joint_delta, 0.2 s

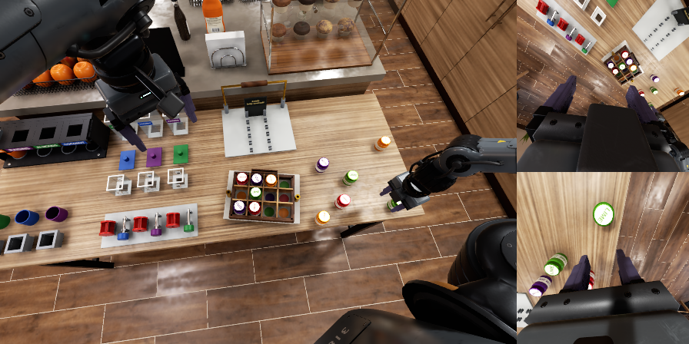R joints 61 111 -115 123 -40 -16 16, 128 -512 869, 0 1 -100, -97 23 0, 49. L joints 127 -6 -114 70 -78 44 163, 508 -50 1244, 0 0 -100, 0 -100 0, 94. Torso joints 735. Base. Camera 207 -36 1605, 32 -24 -91, -60 -80 0

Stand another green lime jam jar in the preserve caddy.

R483518483440547549440500 L500499499499500500499500 B500500500
